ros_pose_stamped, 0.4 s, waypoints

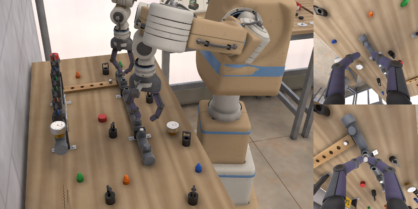R 399 -148 101, 0 0 -100, -97 26 0, 7, tips 0 -13 145, 0 11 146. L 289 272 180, 0 0 -100, 97 -26 0, 27, tips 0 22 146, 0 -21 147. Base. Camera 239 1190 840, 2 -83 -56, -100 -2 1
right_pose: {position: {x: 0.3992, y: -0.1480, z: 0.1005}, orientation: {x: 0.610, y: -0.792, z: -0.001, w: 0.001}}
right_gripper: {position: 0.0073}
right_thumb: {thumb_x: 0.0000, thumb_y: -0.0127, thumb_z: 0.1454}
right_index: {index_x: 0.0000, index_y: 0.0112, index_z: 0.1459}
left_pose: {position: {x: 0.2894, y: 0.2724, z: 0.1798}, orientation: {x: 0.794, y: 0.608, z: 0.001, w: 0.001}}
left_gripper: {position: 0.0270}
left_thumb: {thumb_x: 0.0000, thumb_y: 0.0222, thumb_z: 0.1461}
left_index: {index_x: 0.0000, index_y: -0.0214, index_z: 0.1465}
base: {forward: 0.0000, left: 0.0000, turn_left: 0.000}

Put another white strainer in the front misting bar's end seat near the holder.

right_pose: {position: {x: 0.3992, y: -0.1480, z: 0.0825}, orientation: {x: 0.609, y: -0.793, z: -0.001, w: 0.000}}
right_gripper: {position: 0.0000}
right_thumb: {thumb_x: 0.0000, thumb_y: -0.0028, thumb_z: 0.1410}
right_index: {index_x: 0.0000, index_y: -0.0036, index_z: 0.1390}
left_pose: {position: {x: 0.2902, y: 0.2723, z: 0.1792}, orientation: {x: 0.791, y: 0.611, z: 0.001, w: -0.002}}
left_thumb: {thumb_x: 0.0000, thumb_y: 0.0221, thumb_z: 0.1461}
left_index: {index_x: 0.0000, index_y: -0.0207, index_z: 0.1466}
base: {forward: 0.0004, left: -0.0001, turn_left: -0.001}
